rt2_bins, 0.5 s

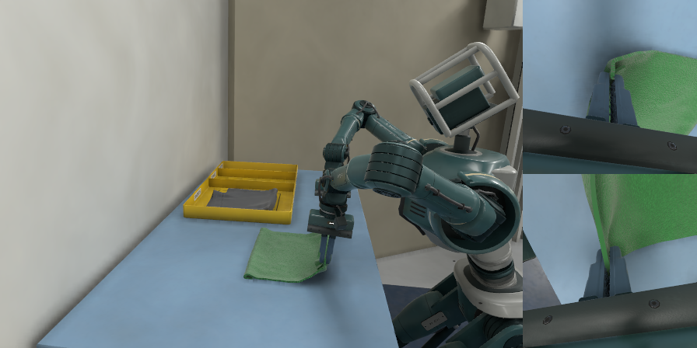R 349 -122 76, 0 12 -99, 100 0 0, 3. L 363 143 66, 8 0 -100, 100 -1 8, 4. Base. Camera 382 1144 555, 15 -95 -26, -99 -16 2

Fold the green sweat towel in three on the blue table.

0 144 128 128 125 169 134 252 137 128 127 129 158 128 246 128 128 128
